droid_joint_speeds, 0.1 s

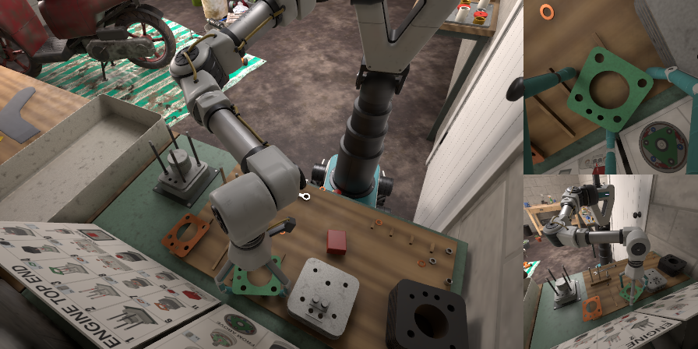R joints 73 36 -77 89 73 -91 37, 654 -187 21, 0 0 -100, 97 26 0, 113, tips 0 -63 199, 55 32 199, -54 31 199. Torso joints 317. Base. Camera 846 -64 662, -57 -25 -78, -32 94 -7

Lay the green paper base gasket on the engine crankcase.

[0.00, 0.00, 0.00, 0.00, 0.00, 0.00, 0.00, 0.34, 0.000, 0.000, 0.000, 0.000, 0.000, 0.000, 0.000, 0.000, 0.000, 0.000, 0.000, 0.000, 0.00]
